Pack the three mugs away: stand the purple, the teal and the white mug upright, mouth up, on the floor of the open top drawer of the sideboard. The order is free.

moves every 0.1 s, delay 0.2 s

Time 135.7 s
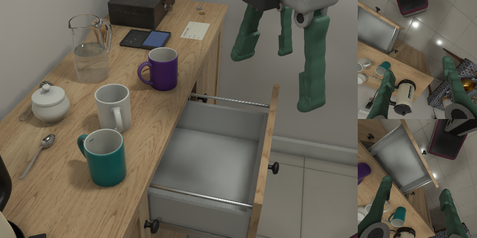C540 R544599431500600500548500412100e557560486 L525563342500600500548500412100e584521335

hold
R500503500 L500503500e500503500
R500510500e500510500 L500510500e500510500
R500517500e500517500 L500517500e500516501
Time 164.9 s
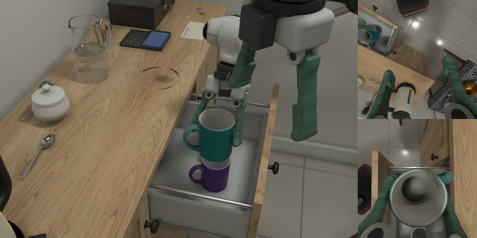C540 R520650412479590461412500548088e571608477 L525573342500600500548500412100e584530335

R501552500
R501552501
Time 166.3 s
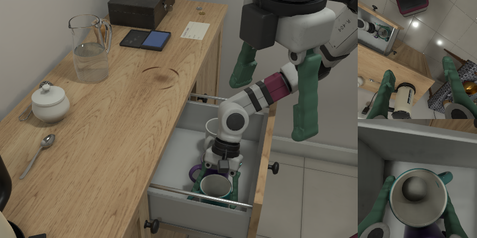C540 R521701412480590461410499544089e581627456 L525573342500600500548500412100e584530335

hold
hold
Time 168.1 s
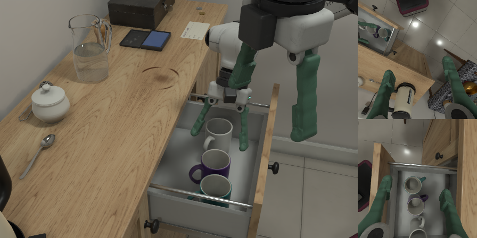C540 R521650412480590461410500545100e572609478 L525573342500600500548500412100e584530335

hold
hold
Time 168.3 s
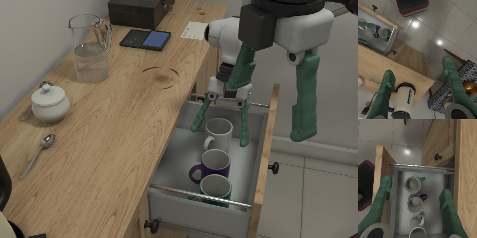C540 R521648412481590461410500544100e571607478 L525573342500600500548500412100e584530335

hold
hold
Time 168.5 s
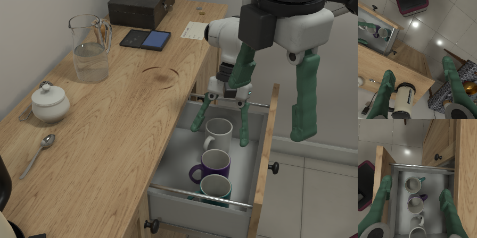C540 R521648412481590461410500544100e571607478 L525573342500600500548500412100e584530335

hold
hold
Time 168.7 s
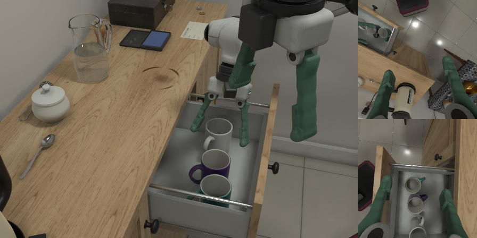C540 R521648412481590460410500544100e571607478 L525573342500600500548500412100e584530335

hold
hold
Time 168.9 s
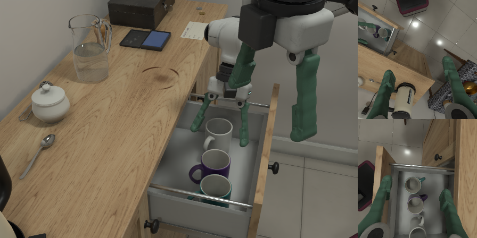C540 R521648412481590460410500544100e571607478 L525573342500600500548500412100e584530335

hold
hold
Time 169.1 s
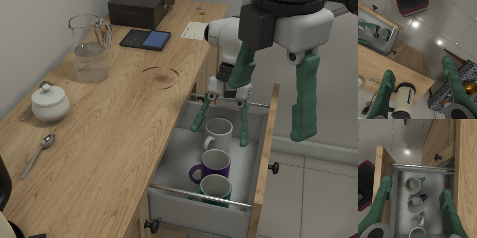C540 R521648412481590460410500544100e571607478 L525573342500600500548500412100e584530335

done
